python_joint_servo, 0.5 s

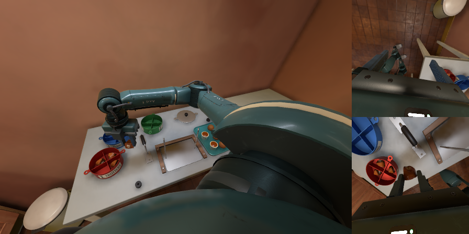R joints 73 35 -75 106 -103 98 115, 435 -123 169, 0 0 -100, -73 -69 0, 34. L joints 92 79 -86 123 -86 95 -78, 355 339 238, -1 0 -100, 86 -52 -1, 110. Torso joints 488. Base. Head -44 42. Camera 89 -59 573, 53 -52 -67, -70 -71 0
right.servo_j([1.267, 0.612, -1.313, 1.842, -1.789, 1.713, 1.999])
right.gripper.move(0.034)
left.servo_j([1.611, 1.388, -1.499, 2.145, -1.502, 1.665, -1.353])
left.gripper.move(0.110)
torso.move(0.488)
base.move(0.000, 0.000, 0.000)
head.move(-0.774, 0.728)

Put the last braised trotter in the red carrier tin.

right.servo_j([1.234, 0.236, -1.398, 1.420, -1.908, 1.605, 2.003])
right.gripper.move(0.033)
left.servo_j([1.611, 1.388, -1.499, 2.145, -1.501, 1.665, -1.354])
head.move(-0.772, 0.727)
